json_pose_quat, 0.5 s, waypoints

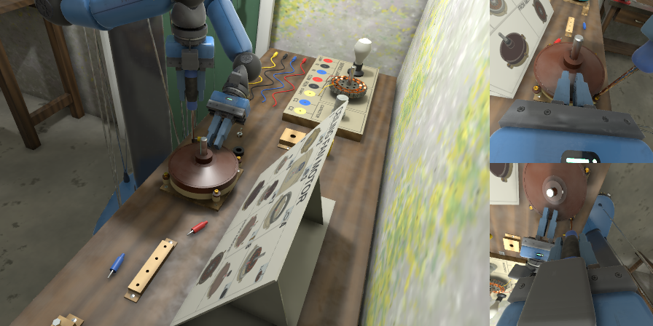R 325 47 994, 0 0 -100, -30 -95 0, 30. L 371 86 883, 62 -61 -49, -70 -71 0, 13. Base. Camera 997 -141 1395, -68 34 -65, 39 92 8
{"right": {"position": [0.325, 0.047, 0.994], "rotation": [0.001, -0.988, 0.151, -0.002], "gripper": 0.030}, "left": {"position": [0.371, 0.086, 0.883], "rotation": [0.192, 0.800, -0.326, 0.466], "gripper": 0.013}, "base": [0.000, 0.000, 0.000]}

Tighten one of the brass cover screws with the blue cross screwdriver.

{"right": {"position": [0.324, 0.049, 0.994], "rotation": [-0.001, -0.923, -0.385, 0.001], "gripper": 0.000}, "left": {"position": [0.371, 0.085, 0.878], "rotation": [0.191, 0.803, -0.327, 0.461]}}
